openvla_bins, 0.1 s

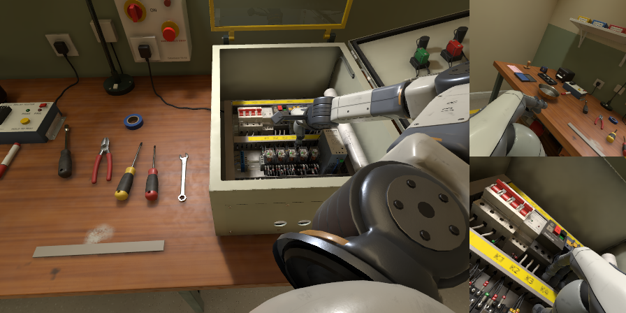R 185 -58 774, 3 61 79, -6 -79 61, 35, tips 15 22 124, 21 71 125, 4 71 125, -13 73 122, -28 75 110. L -400 398 242, 27 -42 87, 92 37 -11, 96, tips 15 12 123, 21 -106 124, 4 -106 125, -13 -107 122, -28 -104 102. Camera 1372, 0 -62 -79

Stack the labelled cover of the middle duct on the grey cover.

128 128 128 128 128 128 79 128 132 128 128 125 128 128 124 128 128 123 128 128 125 128 128 128 128 128 128 128 255 128 128 128 128 128 128 128 128 128 128 128 128 128 128 128
